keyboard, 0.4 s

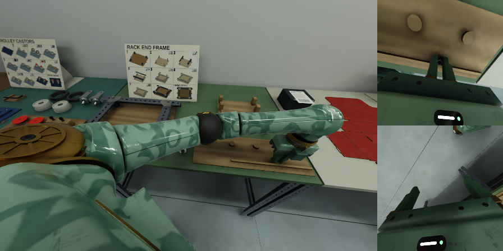R 486 238 -226, 1 100 0, -74 1 67, 110. L 335 432 237, 0 100 0, 99 0 -11, 12. Base. Head 42 46. Camera 445, 0 72 70, 100 0 0

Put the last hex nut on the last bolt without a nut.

L> w7 x2
